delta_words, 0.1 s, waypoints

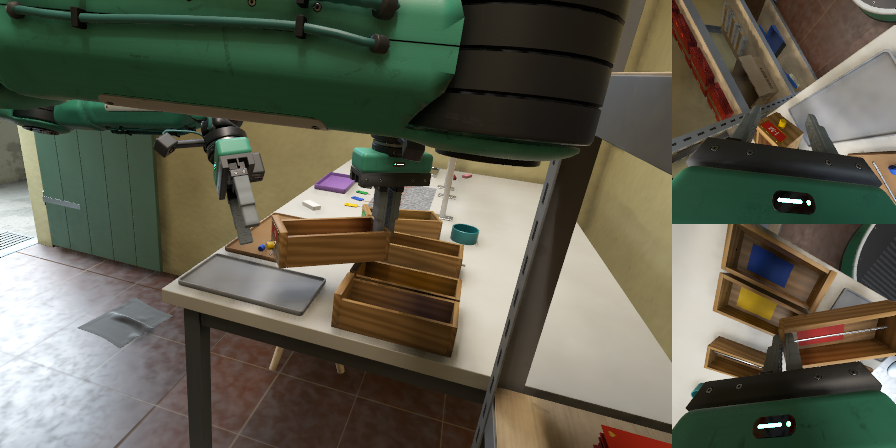R 96 236 615, 1 100 -1, -95 1 -30, 6. L -109 241 582, 36 73 -58, -23 67 71, 66. Camera 358, 3 36 93, 100 -9 0

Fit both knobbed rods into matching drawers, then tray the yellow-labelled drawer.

R left 3 up 1 near 1 cw 1 close 6 L right 0 tipaway 0
